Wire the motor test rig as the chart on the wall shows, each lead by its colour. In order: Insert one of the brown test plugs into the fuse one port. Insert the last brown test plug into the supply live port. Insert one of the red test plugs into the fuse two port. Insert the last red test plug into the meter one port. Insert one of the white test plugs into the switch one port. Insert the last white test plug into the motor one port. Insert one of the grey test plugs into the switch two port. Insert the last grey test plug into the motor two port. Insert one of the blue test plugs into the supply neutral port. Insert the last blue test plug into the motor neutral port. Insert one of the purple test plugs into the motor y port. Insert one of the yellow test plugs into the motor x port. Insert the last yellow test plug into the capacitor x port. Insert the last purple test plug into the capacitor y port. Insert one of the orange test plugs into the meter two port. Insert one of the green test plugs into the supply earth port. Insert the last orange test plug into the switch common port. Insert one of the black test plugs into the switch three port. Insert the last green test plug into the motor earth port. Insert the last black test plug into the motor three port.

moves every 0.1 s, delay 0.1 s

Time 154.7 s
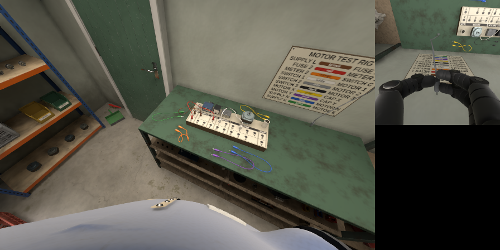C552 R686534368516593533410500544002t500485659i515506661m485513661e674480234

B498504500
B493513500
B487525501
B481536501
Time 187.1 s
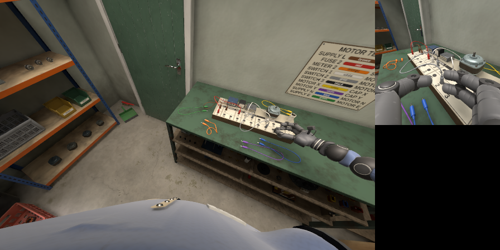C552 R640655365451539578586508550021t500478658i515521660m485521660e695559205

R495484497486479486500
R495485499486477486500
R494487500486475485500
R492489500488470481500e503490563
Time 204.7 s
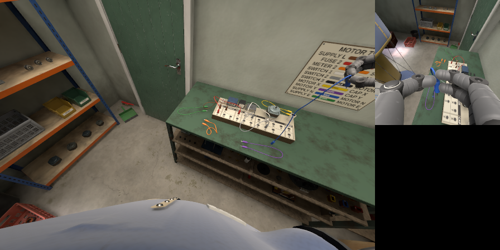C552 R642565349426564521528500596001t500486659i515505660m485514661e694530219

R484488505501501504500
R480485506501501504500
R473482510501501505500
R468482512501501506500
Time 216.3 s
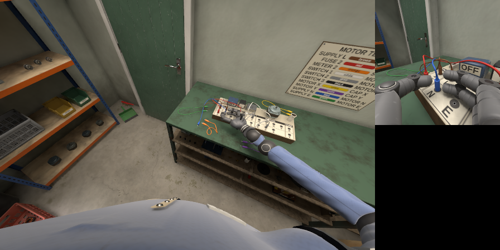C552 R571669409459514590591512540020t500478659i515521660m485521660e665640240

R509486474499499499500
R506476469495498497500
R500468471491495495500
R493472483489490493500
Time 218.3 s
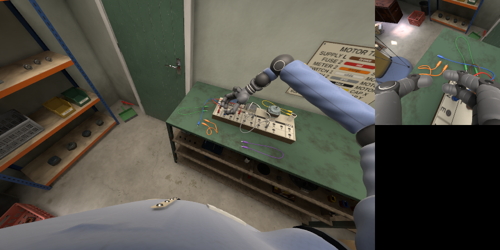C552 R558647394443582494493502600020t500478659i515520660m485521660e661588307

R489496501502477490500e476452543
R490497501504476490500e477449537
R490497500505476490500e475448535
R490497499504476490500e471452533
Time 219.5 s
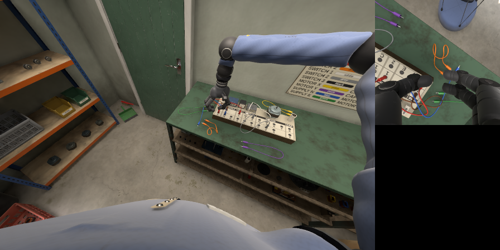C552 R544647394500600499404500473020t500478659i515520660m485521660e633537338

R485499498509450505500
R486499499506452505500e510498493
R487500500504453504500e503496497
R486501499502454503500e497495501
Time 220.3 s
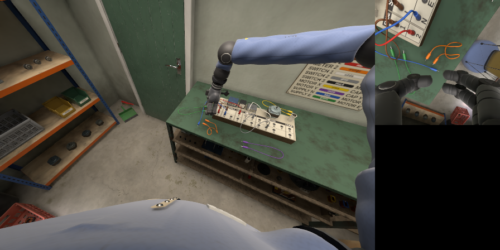C552 R532650394488599497517499401020t500478659i515520660m485521660e629532340

R483515500501453500500e470494516
R481520500501452500500e465495518
R479526498500452501500e461500519
R480529498500457501500e462506518
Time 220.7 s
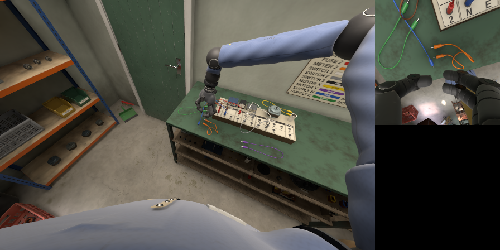C552 R524660394493599490579499439020t500478659i515520660m485521660e614531347

R484524499501469500500e472507513
R490516499501481500500e482505508
R496506499501491500500
hold
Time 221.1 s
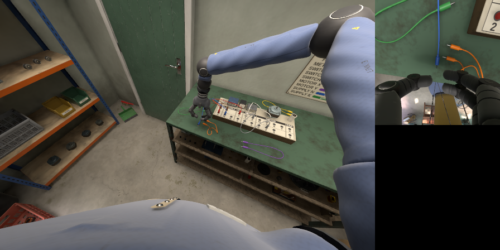C552 R520668393497599488595500469020t500478659i515520660m485521660e605532351

hold
hold
R500508504500504500500
R502518509500507500500
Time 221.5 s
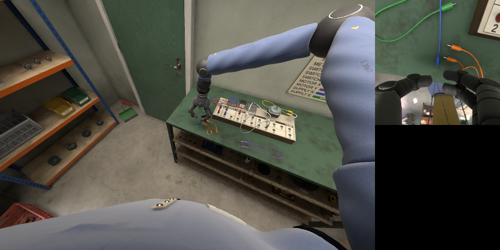C552 R520669395496599489594500466020t500478659i515520660m485521660e605533352

R505529514500509500500
R506535516500511500500
R505533512500508500500
R502526505501504500500
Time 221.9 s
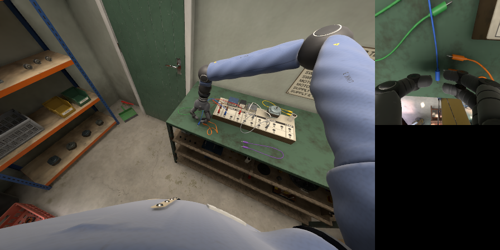C552 R523684401494599488589500454020t500478659i515520660m485521660e604545353

R500517501
R499509500501501500500
R499504499
hold
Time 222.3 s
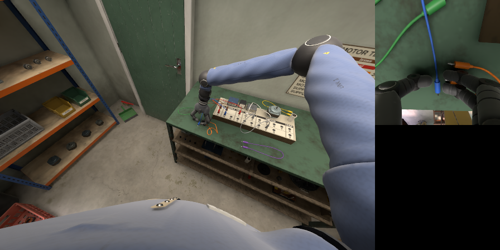C552 R523689401494599489588500452020t500478659i515520658m485521660e604549354

Ri500501502
hold
Ri500502503
Rt500504500i500498502m500496500
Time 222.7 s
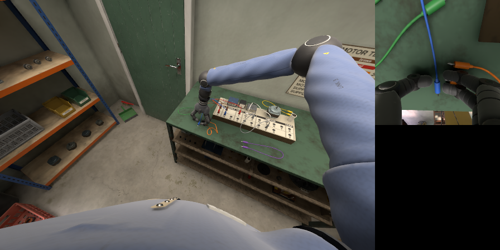C552 R523689402494599489588500452020t500478658i515520658m485521660e603549354

Rt500505500i500497502
Rm500496500
Rt500504500i500497502m500496500
Ri500497502m500496500
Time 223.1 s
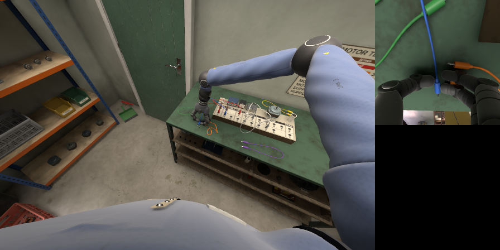C552 R523689402494599490588500452011t500483658i515517658m485517660e603549354

Rt500503500i500497502m500496500
Rt500503500i500497502m500495500
Rt500498500i500497502m500501500
Ri500497502
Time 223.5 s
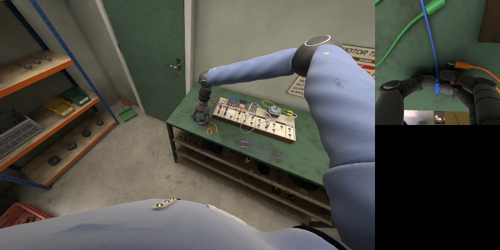C552 R523689402494599490588500452006t500485659i515513659m485514660e603549354

Ri500497502
Ri500497501
Ri500497501
R498502499i500497501
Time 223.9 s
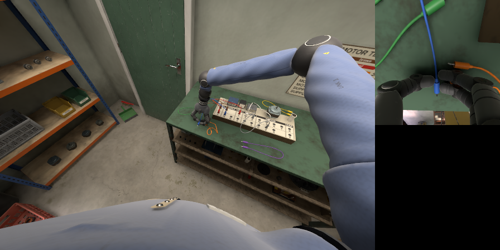C552 R523689402494599490588500452007t500483658i515510658m485516660e603549354

Ri500500502
Rt500503499i500501501m500498499
Rt500505498i500499500m500496498
Rt500506498i500498500m500495498
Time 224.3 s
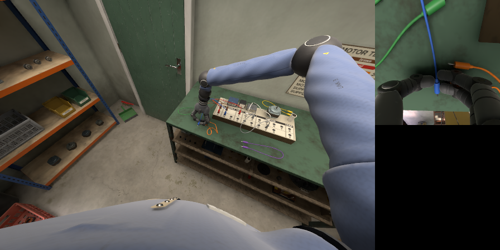C552 R523689402494599490588500452005t500484658i515509658m485515660e603549354

R499498499t500505498i500498500
R499494499
R499489499
R499483498t500502499i500499500m500497499
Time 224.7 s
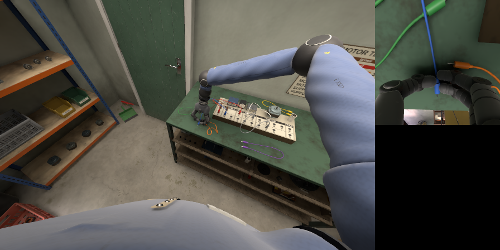C552 R523687401494599489588500452002t500486657i515508658m485514659e604547353

R499475498t500501500i500500501m500498500
R499470499
R499480500m500497499
Rt500502499i500499500
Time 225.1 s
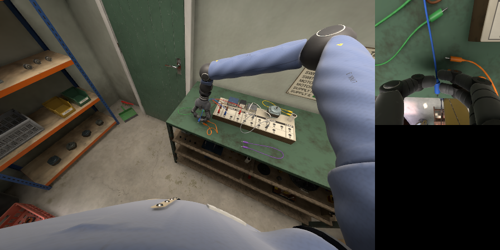C552 R523677401494599489588500452003t500486658i515508659m485514660e606541352

R498499499
hold
R499497499
R499488499500503499500e499494500
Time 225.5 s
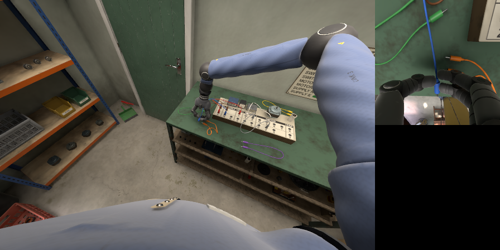C552 R523677401494599489588500452003t500486658i515508659m485514660e606541352

R499477499500507499500e502488498
R499461499500513500500e510483494
R500447499500518500500e517478490
R504437499500524500500t500503499m500497499e521474487
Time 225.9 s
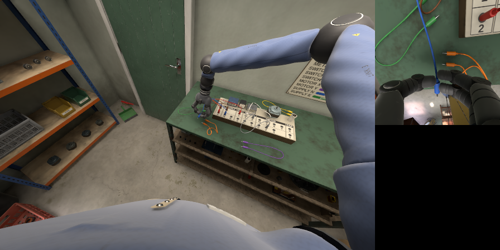C552 R523661401492599491577500437003t500486658i515508659m485514660e611532349

R509437498499529500500i500498499e523476485
R516438498499536500500t500504498m500496499e529479481
R523440498499542499500t500505497i500497498m500495498
R529448497499546499500
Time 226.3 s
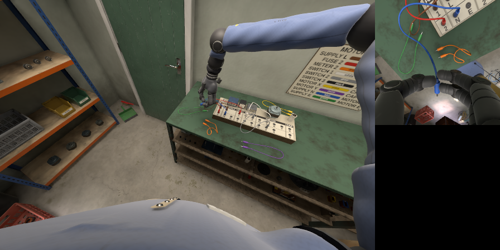C552 R530633401489599496534501406002t500486658i515508659m485514660e624521340

R533456497499549500500t500506497i500496499m500494498
R536468496499549500500i500497499e534496476
R538477496499550499500e531498477
R538487496499550499500i500497498m500494497e528503479
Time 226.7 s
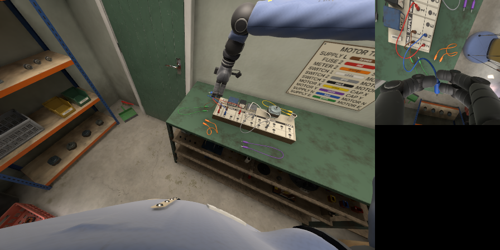C552 R546618400489599505459500409001t500487659i515507659m485514661e640519329

R539492496499551499500e527506480
R538496496498549499500e518495483
R539498497497548498500e511485485
R539498497495549497500e502470487
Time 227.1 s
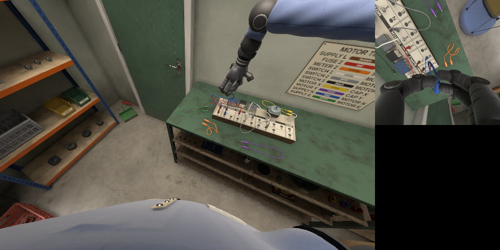C552 R565617399495599509407499463001t500487659i515506659m485514660e649516320

R539499497491550498500e491455489
R542498497487551499500e488458491
R544497498485551502500e497480492
R545498498485550506500e511501490
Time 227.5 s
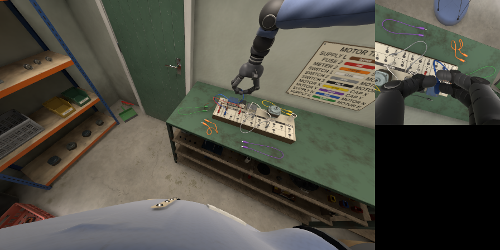C552 R584616397497600494408499539001t500487659i515506659m485514660e647501315

R546500498485549510500e525520486
R541499497486545512500
R535499496489540513500
R531499496492537514500
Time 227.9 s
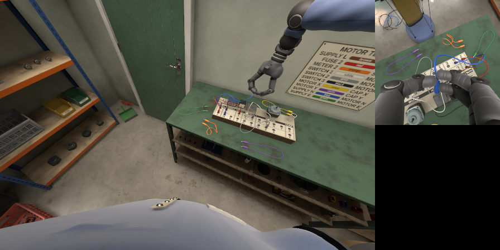C552 R602617396470594485455500589001t500487659i515506659m485514660e660512305

R529500496494534515500
R528501496497532516500
R526502495499531516500
R524504495500529516500
